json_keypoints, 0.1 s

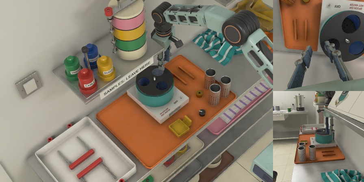R 677 23 162, 2 -2 -100, -34 94 -2, 43. Base. Camera -203 831 1474, 50 -37 -78, -66 -75 -7
{"arm": {"points": [673.7, 25.3, 281.5, 687.2, -6.5, 162.3, 665.8, 52.8, 160.7]}, "base": [0.0, 0.0, 0.000]}

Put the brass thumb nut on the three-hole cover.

{"arm": {"points": [654.8, 16.6, 292.3, 665.0, -18.8, 173.9, 654.8, 43.4, 171.2]}, "base": [-0.1, 0.1, 0.000]}
